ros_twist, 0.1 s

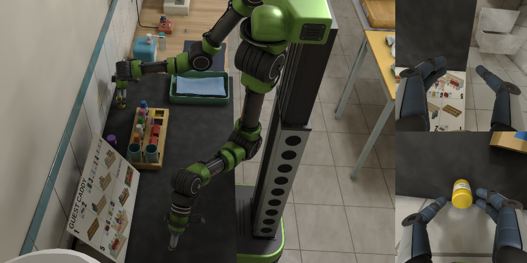R 665 -229 57, 17 5 -98, -27 96 0, 55, tips 0 -36 145, 12 36 147, -12 36 146. L 327 564 187, 18 -1 -98, 1 100 0, 55, tips 0 37 145, 12 -35 147, -12 -35 147. Base. Camera 234 1195 1416, 2 -67 -74, -100 -5 2

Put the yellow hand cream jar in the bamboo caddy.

right_twist: {linear: {x: 0.000, y: 0.000, z: 0.000}, angular: {x: 0.00, y: 0.00, z: 0.00}}
right_gripper: {position: 0.054}
right_thumb: {thumb_x: 0.000, thumb_y: 0.020, thumb_z: 0.000}
right_index: {index_x: 0.000, index_y: -0.027, index_z: 0.000}
right_middle: {middle_x: 0.000, middle_y: -0.027, middle_z: 0.000}
left_twist: {linear: {x: 0.000, y: 0.000, z: 0.000}, angular: {x: 0.00, y: 0.00, z: 0.00}}
left_gripper: {position: 0.056}
left_thumb: {thumb_x: 0.000, thumb_y: 0.000, thumb_z: 0.000}
left_index: {index_x: 0.000, index_y: 0.000, index_z: 0.000}
left_middle: {middle_x: 0.000, middle_y: 0.000, middle_z: 0.000}
cmd_vel: {linear: {x: 0.000, y: 0.000}, angular: {z: 0.00}}
